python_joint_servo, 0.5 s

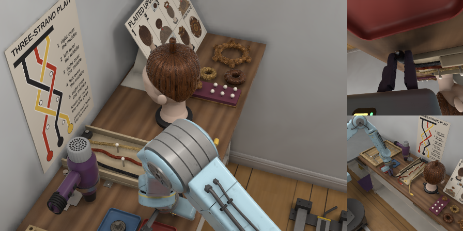R joints 17 51 -15 110 -48 17 106, 474 -307 24, -4 -40 -91, 100 -8 -1, 15. Torso joints 507. Camera 213 360 1056, 26 -67 -69, -94 -35 -1
arm.servo_j([0.299, 0.890, -0.269, 1.927, -0.838, 0.305, 1.846])
arm.gripper.move(0.015)
torso.move(0.507)

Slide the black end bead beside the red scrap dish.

arm.servo_j([0.248, 0.909, -0.262, 1.903, -0.828, 0.320, 1.849])
arm.gripper.move(0.009)
